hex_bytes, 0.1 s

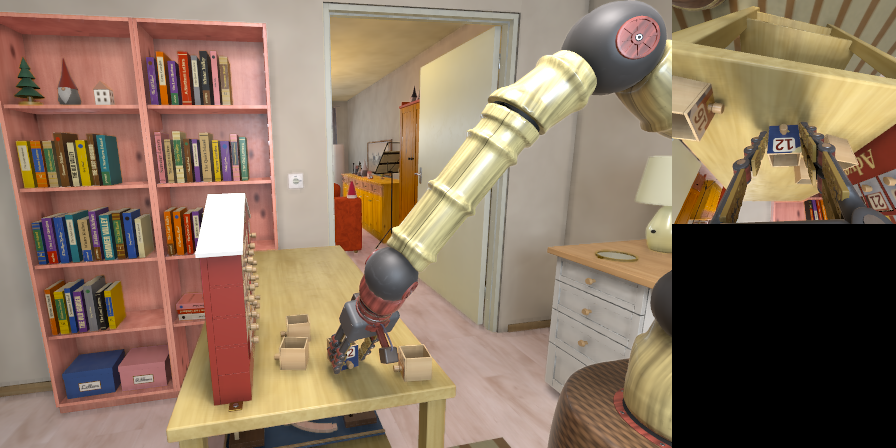R 19 412 675, -22 82 53, -92 0 -39, 49. Base. Camera 448, 0 19 98, 100 2 0

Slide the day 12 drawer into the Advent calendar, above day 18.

7B17FF7918068047FCAC5800800800
